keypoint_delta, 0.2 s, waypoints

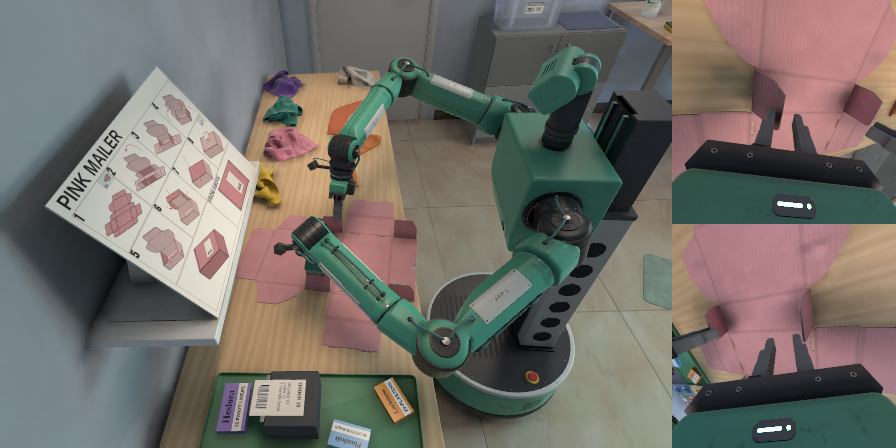R -37 829 892, -13 94 -31, 15 33 93, 26. L -80 856 717, 6 94 35, 16 -35 92, 26. Base. Camera 1734, -3 70 72, 100 5 0

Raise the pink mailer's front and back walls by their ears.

R549502488467498514466495515 L497476492502502498502501498 B500500500
